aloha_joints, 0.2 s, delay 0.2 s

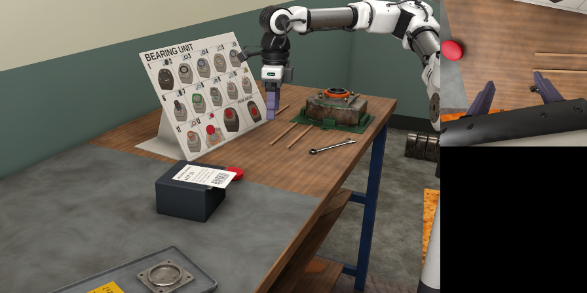R joints 34 110 -82 113 -68 90 33, 628 192 977, -1 -1 -100, 75 -66 0, 70. Torso joints 582. Base. Camera -357 868 1360, 82 -43 -38, -47 -88 0
[0.587, 1.918, -1.424, 1.974, -1.188, 1.570, 0.567, 0.64, 0.582, 0.000, 0.000, 0.000]

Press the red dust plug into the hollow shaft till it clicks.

[0.325, 1.902, -1.526, 1.957, -1.244, 1.488, 0.697, 0.64, 0.582, 0.000, 0.000, 0.000]
